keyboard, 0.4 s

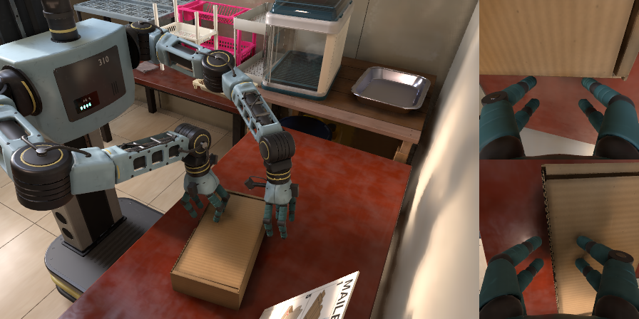R -69 664 637, 13 99 -5, 93 -14 -35, 47, tips 19 -31 131, 19 32 131, -19 32 131, -19 -32 131. L 125 688 615, 12 97 -23, 38 17 91, 61, tips 19 38 131, 19 -39 131, -19 -38 131, -19 38 131. Base. Camera 1352, 1 61 79, 100 -2 0

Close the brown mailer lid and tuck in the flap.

R> a6 r45 s11 k1 l3 x10 thumb 0 5 0 index 0 -5 0 middle 0 -4 0 ring 0 6 0 L> a1 r56 w9 q2 j1 x18 thumb 0 -8 0 index 0 8 0 middle 0 5 0 ring 0 -5 0
